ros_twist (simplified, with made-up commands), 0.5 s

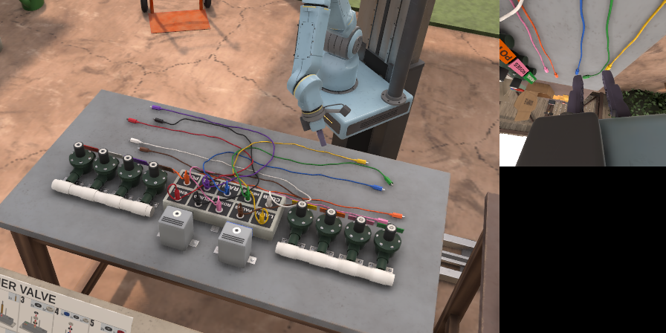R 371 326 128, -21 36 -91, -48 -85 -23, 27. Base. Camera 1264 1303 1268, -39 -60 -69, -85 52 3

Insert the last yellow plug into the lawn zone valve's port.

twist: {linear: {x: -0.142, y: 0.003, z: -0.058}, angular: {x: 0.15, y: 0.61, z: -0.36}}
gripper: {position: 0.027}
cmd_vel: {linear: {x: 0.000, y: 0.000}, angular: {z: 0.000}}
